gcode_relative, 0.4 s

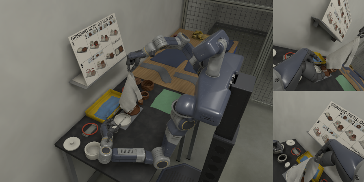R 494 15 423, 19 22 -96, 90 35 26, 0, tips 15 38 125, 17 53 126, 7 45 63, -10 43 56, -22 41 51. L 468 234 181, -11 -97 -22, -98 15 -16, 28, tips 15 -17 124, 15 -77 126, 7 -44 74, -10 -40 66, -22 -39 59. Base. Camera -92 982 1170, 38 -68 -63, -87 -49 1

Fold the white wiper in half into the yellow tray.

T1 G91 G1 X-13.6 Y5.6 Z20.2 A-0.1 B0.0 C7.0 S0.0
T2 G91 G1 X-9.6 Y-5.7 Z0.5 A-6.8 B2.7 C-3.6 S28.1
